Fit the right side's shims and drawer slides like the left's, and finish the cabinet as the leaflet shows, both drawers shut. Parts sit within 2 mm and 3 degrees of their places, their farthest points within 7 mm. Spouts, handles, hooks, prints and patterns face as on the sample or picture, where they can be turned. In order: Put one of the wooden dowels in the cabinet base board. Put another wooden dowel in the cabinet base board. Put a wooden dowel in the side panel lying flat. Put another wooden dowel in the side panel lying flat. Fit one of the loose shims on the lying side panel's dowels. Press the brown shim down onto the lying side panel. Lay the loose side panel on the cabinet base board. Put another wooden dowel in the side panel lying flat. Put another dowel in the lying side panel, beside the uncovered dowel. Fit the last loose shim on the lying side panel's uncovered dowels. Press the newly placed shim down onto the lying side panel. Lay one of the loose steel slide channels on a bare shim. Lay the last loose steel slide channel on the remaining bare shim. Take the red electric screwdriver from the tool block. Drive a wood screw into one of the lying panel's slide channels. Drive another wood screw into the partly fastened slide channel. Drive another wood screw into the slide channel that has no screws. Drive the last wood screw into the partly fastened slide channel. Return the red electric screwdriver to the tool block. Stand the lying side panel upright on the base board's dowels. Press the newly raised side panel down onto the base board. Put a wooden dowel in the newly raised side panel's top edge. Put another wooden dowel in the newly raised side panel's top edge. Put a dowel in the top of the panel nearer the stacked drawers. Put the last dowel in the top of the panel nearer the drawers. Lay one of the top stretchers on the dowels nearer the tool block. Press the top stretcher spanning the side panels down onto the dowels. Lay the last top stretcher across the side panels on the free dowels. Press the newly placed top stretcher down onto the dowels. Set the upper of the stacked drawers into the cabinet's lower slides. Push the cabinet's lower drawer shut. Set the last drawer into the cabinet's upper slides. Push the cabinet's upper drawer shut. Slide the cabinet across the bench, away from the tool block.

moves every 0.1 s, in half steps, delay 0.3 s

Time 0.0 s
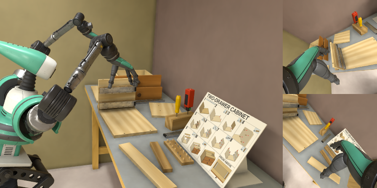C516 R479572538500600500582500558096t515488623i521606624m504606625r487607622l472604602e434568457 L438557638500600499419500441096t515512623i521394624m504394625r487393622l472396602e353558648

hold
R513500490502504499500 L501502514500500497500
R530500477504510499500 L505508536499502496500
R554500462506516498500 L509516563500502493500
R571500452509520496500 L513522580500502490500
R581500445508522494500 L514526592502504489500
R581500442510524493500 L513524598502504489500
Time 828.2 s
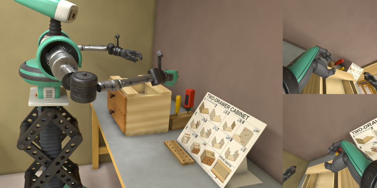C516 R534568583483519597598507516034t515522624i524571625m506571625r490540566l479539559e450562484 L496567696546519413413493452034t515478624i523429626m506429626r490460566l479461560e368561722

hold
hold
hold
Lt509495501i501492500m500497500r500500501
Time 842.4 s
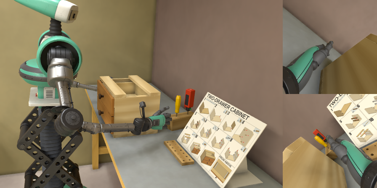C516 R528625587501514599600499499000t564596579i523580605m504585611r487577606l468568591e431604500 L494637688562514423422500437000t564404580i523420605m505416611r487423605l469432591e366609691

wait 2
R505500484 L495490516
R510500467 L488480531e491490512
R515500459e494500499 L485474541e489486516
R513500463 L487476537e492486516
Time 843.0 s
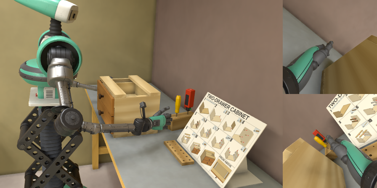C516 R529625586501514599600499499000t564596579i523580605m504585611r487579606l468568591e430604500 L493636689562514423422500437000t564404580i523420605m505416611r487422605l469432591e366608692

R508500477 L492486523e496490511
R503500490 Le498496504
hold
L500500500
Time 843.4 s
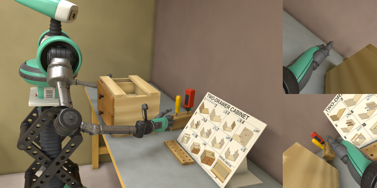C516 R531625579501514599600499499000t564596579i523580605m504585611r487579606l468568591e430604499 L491632696562514423422500437000t564404580i523420605m505416611r487422605l469432591e364606695

hold
B493500500
B482500500
B468500500
B457500500
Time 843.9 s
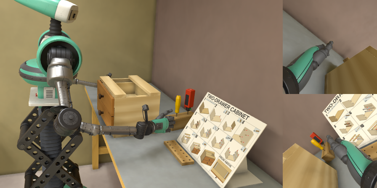C516 R531626579501514599600499499000t564596579i523580605m504585611r487579606l468568591e429604499 L491632696562514423422499437000t564404580i523420605m505416611r487422605l469432591e363605695

B446500500
B439500500
B435500500
B434500500
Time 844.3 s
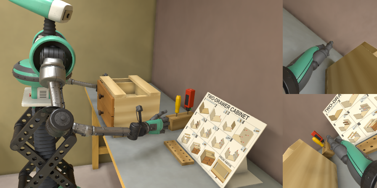C516 R518625575501514599600499499000t564596579i523580605m504585611r487579606l468568591e413604494 L478632692562514423422499437000t564404580i523420605m505416611r487422605l469432591e348605689

L500498500 B435500500
B439500501
B446500501
B455500500
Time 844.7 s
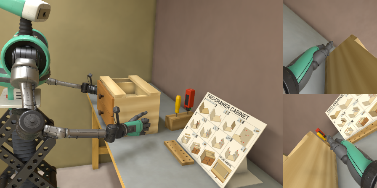C516 R489625565501514599600499499000t564596579i523580605m504585611r487579606l468568591e388604485 L449631682562514423422500437000t564404580i523420605m505416611r487422605l469432591e322605681

B467500499
B480500500
hold
hold
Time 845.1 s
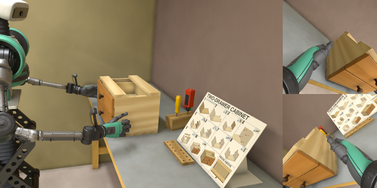C516 R470625558501514599600499499000t564596579i523580605m504585611r487579606l468568591e369604479 L429631676562514423422500437000t564404580i523420605m505416611r487422605l469432591e303605674

hold
hold
hold
hold
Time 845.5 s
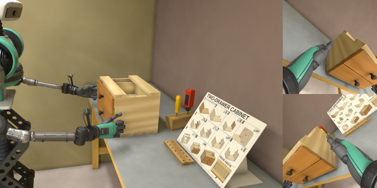C516 R469625558501514599600499499000t564596579i523580605m504585611r487579606l468568591e368604478 L429632675562514423422500437000t564404580i523420605m505416611r487422605l469432591e302605674

B494500500
B481500500
B465500500
B452500500
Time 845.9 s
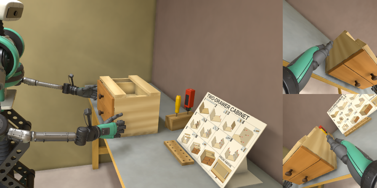C516 R469625558501514599600499499000t564596579i523580605m504585611r487579606l468568591e367604478 L428632675562514423422500437000t564404580i523420605m505416611r487422605l469432591e301605674

B447500500
B449500500
B459500500
B474500500
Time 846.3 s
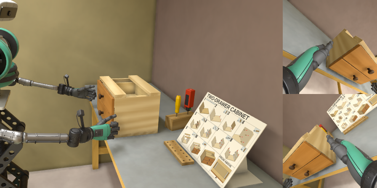C516 R452625552501514599600499499000t564596579i523580605m504585611r487579606l468568591e351604472 L411631669562514423422500437000t564404580i523420605m505416611r487422605l469432591e285605668

hold
hold
hold
hold
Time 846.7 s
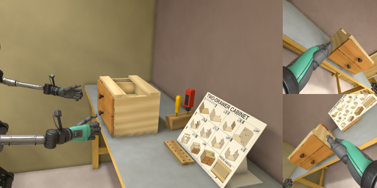C516 R439625548501514599600499499000t564596579i523580605m504585611r487579606l468568591e339604468 L399631665563514423422500437000t564404580i523420605m505416611r487422605l469432591e273605664

hold
hold
hold
hold
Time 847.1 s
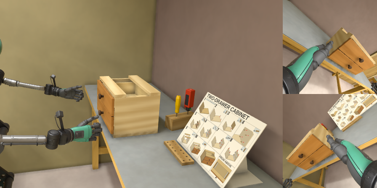C516 R441625548501514599600499499000t564596579i523580605m504585611r487579606l468568591e340604469 L401632666562514423422499437000t564404580i523420605m505416611r487422605l469432591e274605664

hold
hold
hold
Lt505506504i500498505
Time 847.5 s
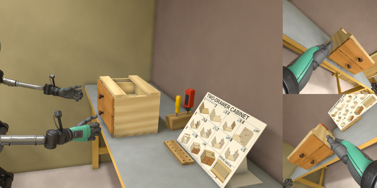C516 R441625548501514599600499499000t564596579i523580605m504585611r487579606l468568591e340604469 L400632666562514423422500437000t564404580i523420605m505416611r487422605l469432591e273605664

Lt512529520i499492515m500496505r500497504l500499502
Lt501561537i499482519m500491509r500489511l501492509
Lt467584540i498481512m500485511r501483513l502478514
Lt446577524i499487503m499486508r501480510l502466507
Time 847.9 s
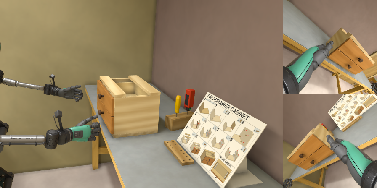C516 R441625548501514599600499499000t564596579i523580605m504585611r487579606l468568591e340604469 L400631666562514423422500437000t567408582i523418609m505416611r487422606l469432591e273605664

Lt455548507r501483505l502474500
Lt477524497i500498500m500494502l502490497
Lt488509497i500499500l501499499
hold
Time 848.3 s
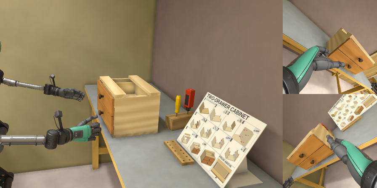C516 R441625548501514599600499499000t564596579i523580605m504585611r487579606l468568591e340604469 L400631666562514423422500437086t533498626i521396624m504398624r488400621l470400604e273605664

Ll500499500
hold
hold
hold
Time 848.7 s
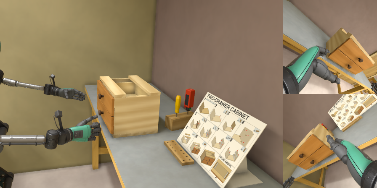C516 R441625548501514599600499499000t564596579i523580605m504585611r487579606l468568591e340604469 L400631666562514423422500437096t515512623i521396625m504394625r488393622l471396602e273605664

Rt507491507i500502506m500501502
Rt512465524i499510516m500503505r500504505l501502503
Rt495434539i498521517m500513511r500512512l502511511
Rt458414537i498520510m500515511r500521514l503526513
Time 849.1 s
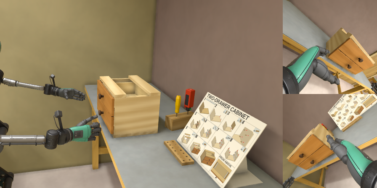C516 R441625548501514599600499499000t566594581i523581607m504585611r487579606l468568591e340604469 L400631666562514423422500437096t515512623i521396625m504394625r488393622l472396602e273605664

Rt446428520m500515508r501518509l503530506
Rt460460504m500509503r501514504l502522499
Rt482481497i500501500l502508498
Rt490492497l501502499
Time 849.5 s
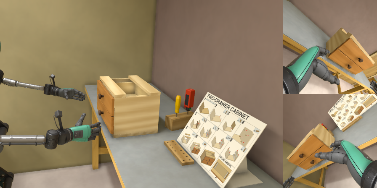C516 R441625548501514599600499499090t530500626i521605624m504604625r487602621l471600604e340604469 L400631666562514423422500437096t515512623i521396625m504394625r488393622l472396602e273605664

hold
hold
Rt499499500
hold
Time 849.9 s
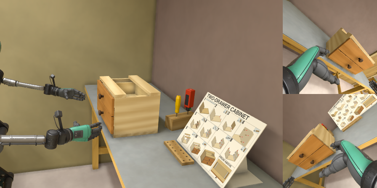C516 R441625548501514599600499499096t516488623i521606624m504606625r488607622l472603603e340604469 L400631666562514423422500437096t515512623i521396625m504394625r488393622l472396602e273605664

hold
hold
hold
hold
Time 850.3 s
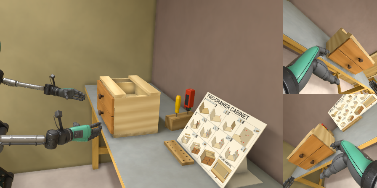C516 R441625548501514599600499499096t515487623i521606624m504606625r488607622l472602603e340604469 L400631666562514423422500437096t515512623i521396625m504394625r488393622l472396602e273605664

hold
hold
hold
hold
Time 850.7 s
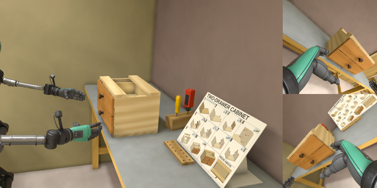C516 R441625548501514599600499499096t515487623i521606624m504606625r488607622l472602603e340604469 L400631666562514423422500437096t515512623i521396625m504394625r488393622l472396602e273605664

hold
hold
hold
hold
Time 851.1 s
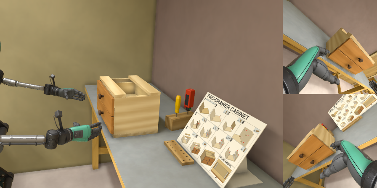C516 R441625548501514599600499499096t515487623i521606624m504606625r488607622l472602603e340604469 L400631666562514423422500437096t515512623i521396625m504394625r488393622l472396602e273605664

done
